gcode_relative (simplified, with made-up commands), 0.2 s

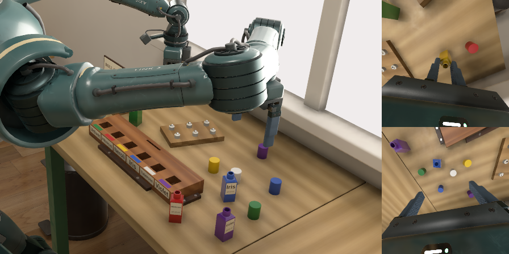R 491 -283 164, 0 0 -100, 16 99 0, 110. L 602 148 70, 0 0 -100, 71 71 0, 26. Base. Camera -242 -943 699, 57 67 -49, 79 -61 7

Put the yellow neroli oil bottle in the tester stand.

T2 G91 G1 X0.0 Y0.0 Z0.0 A0.0 B0.0 C0.0 S0.8
